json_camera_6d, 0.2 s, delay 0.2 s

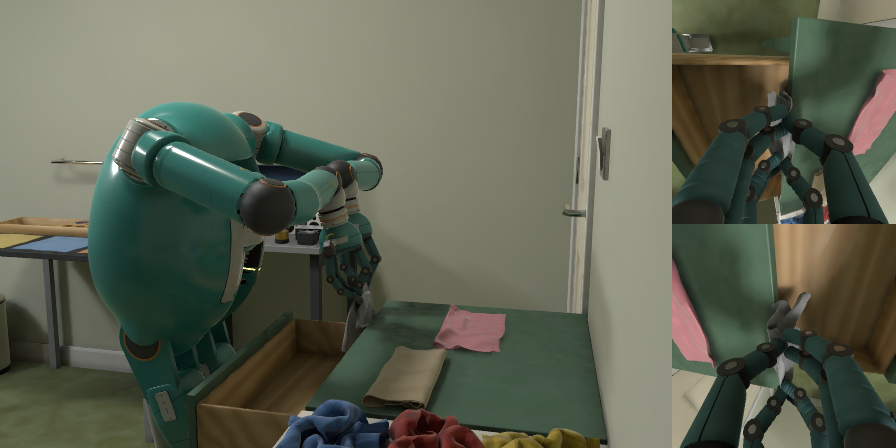R 39 138 1565, 27 94 18, -93 21 30, 0, tips 0 -6 146, 12 7 146, -12 7 148. L 61 123 1642, 23 97 -1, 93 -22 -31, 0, tips 0 6 145, 12 -4 147, -12 -1 147. Base. Camera 1299, -1 -98 -17
{"right": {"position": [0.039, 0.138, 1.565], "rotation": [-0.249, 0.253, -0.935, -0.929, 0.209, 0.304], "gripper": 0.000, "thumb": [0.000, -0.006, 0.146], "index": [0.012, 0.007, 0.146], "middle": [-0.012, 0.007, 0.148]}, "left": {"position": [0.061, 0.123, 1.642], "rotation": [0.302, -0.065, 0.951, 0.925, -0.220, -0.309], "gripper": 0.000, "thumb": [0.000, 0.006, 0.145], "index": [0.012, -0.004, 0.147], "middle": [-0.012, -0.001, 0.147]}, "base": [0.000, 0.000, 0.000]}

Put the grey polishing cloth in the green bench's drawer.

{"right": {"position": [0.039, 0.146, 1.566], "rotation": [-0.247, 0.252, -0.936, -0.923, 0.231, 0.306], "gripper": 0.000, "thumb": [0.000, 0.008, 0.139], "index": [0.012, -0.002, 0.142], "middle": [-0.012, -0.006, 0.142]}, "left": {"position": [0.061, 0.129, 1.644], "rotation": [0.305, -0.065, 0.950, 0.919, -0.242, -0.311], "gripper": 0.000, "thumb": [0.000, -0.007, 0.139], "index": [0.012, 0.005, 0.142], "middle": [-0.012, 0.010, 0.142]}, "base": [0.000, 0.000, 0.000]}
